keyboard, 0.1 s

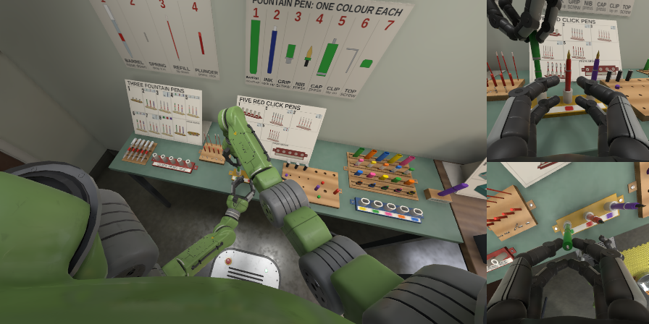R -35 690 425, 0 100 0, 82 0 -57, 10, tips 18 -13 146, 18 13 146, -18 6 144, -18 -7 144. L 14 775 363, 36 2 93, 93 0 -36, 25, tips 18 20 147, 18 -21 146, -18 -20 146, -18 21 147. Base. Camera 838, 0 86 52, 100 0 0

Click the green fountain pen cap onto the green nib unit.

R> d1 f6 x10 L> x1
